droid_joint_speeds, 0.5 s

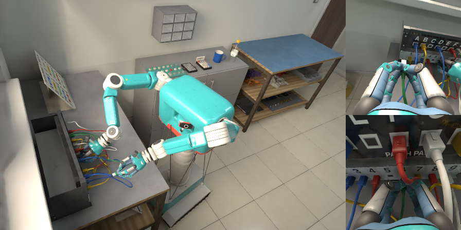R joints 102 39 -105 89 39 -64 -113, 676 -152 85, 82 -15 -55, -52 -57 -63, 2, tips 0 0 121, 6 0 124, 0 15 123, -15 0 123. L joints 131 44 -129 112 21 -44 -85, 613 94 196, 88 -26 -40, 15 -64 76, 5, tips 0 3 121, 7 0 121, 0 -15 122, -15 0 122. Torso joints 294. Base. Camera 992 663 1164, -58 -49 -66, -73 67 14

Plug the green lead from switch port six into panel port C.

[0.02, -0.01, -0.04, -0.04, 0.02, 0.04, 0.01, 1.00, 0.000, 0.000, 0.000, 0.000, 0.000, 0.000, 0.000, 0.000, 0.000, 0.000, 0.000, 0.000, 0.00, 0.00, 0.00, 0.00, 0.00, 0.00, 0.00, 1.00, 0.000, 0.000, 0.000, 0.000, 0.000, 0.000, 0.000, 0.000, 0.000, 0.000, 0.000, 0.000, -0.001, 0.000, 0.000, 0.000]
